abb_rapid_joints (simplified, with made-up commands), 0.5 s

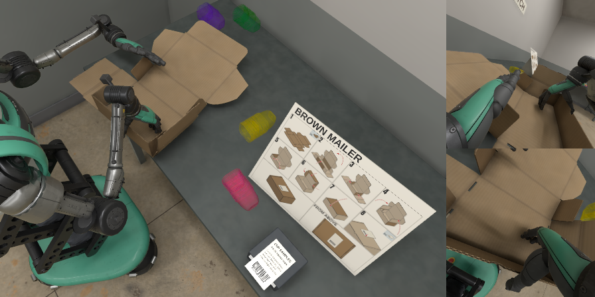R joints 22 18 -36 120 19 -111 43, 364 -67 862, -41 0 -91, 91 3 -41, 96, tips 14 -9 123, 21 105 124, 5 111 124, -13 107 122, -28 105 102. L joints 27 20 -5 74 98 -87 -20, 475 116 913, -48 -77 -42, -77 60 -23, 28, tips 55 -104 74, 26 -141 101, 4 -153 102, -18 -145 98, -41 -122 86. Torso joints 279. Base. Camera 212 -692 1794, 32 37 -87, 78 -62 2
T_ROB_R: MoveAbsJ [22.5,18.0,-36.0,119.9,19.5,-111.3,42.6], v10, fine, tool0;
T_ROB_R: g_MoveTo 96.0;
T_ROB_R: Set_thumb [13.9,-8.7,122.7];
T_ROB_R: Set_index [21.4,105.3,124.1];
T_ROB_R: Set_middle [5.3,111.0,123.5];
T_ROB_R: Set_ring [-12.5,106.6,121.8];
T_ROB_R: Set_little [-28.2,104.5,102.0];
T_ROB_L: MoveAbsJ [27.1,19.5,-4.7,74.0,98.4,-87.3,-20.3], v10, fine, tool0;
T_ROB_L: g_MoveTo 28.0;
T_ROB_L: Set_thumb [55.0,-104.0,74.1];
T_ROB_L: Set_index [26.3,-140.6,100.7];
T_ROB_L: Set_middle [4.2,-153.4,101.8];
T_ROB_L: Set_ring [-17.7,-144.9,97.5];
T_ROB_L: Set_little [-40.7,-122.0,86.5];
Set_torso [278.8];
Set_base [0.0,0.0,0.0];

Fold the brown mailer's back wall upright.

T_ROB_R: MoveAbsJ [22.4,17.7,-36.0,118.0,20.0,-111.0,42.3], v20, fine, tool0;
T_ROB_R: g_MoveTo 95.8;
T_ROB_R: Set_thumb [17.3,-8.5,123.4];
T_ROB_R: Set_index [21.5,105.3,124.1];
T_ROB_R: Set_middle [3.1,118.6,122.7];
T_ROB_R: Set_ring [-12.6,107.4,121.3];
T_ROB_R: Set_little [-28.8,104.6,101.9];
T_ROB_L: MoveAbsJ [15.1,22.8,-3.1,93.9,93.2,-82.8,-29.6], v200, fine, tool0;
T_ROB_L: g_MoveTo 28.2;
T_ROB_L: Set_thumb [55.6,-104.4,74.3];
T_ROB_L: Set_index [26.3,-143.6,96.7];
T_ROB_L: Set_middle [4.3,-153.4,101.9];
T_ROB_L: Set_ring [-17.5,-145.0,97.0];
T_ROB_L: Set_little [-39.4,-122.7,83.5];
Set_base [-0.2,0.0,0.0];
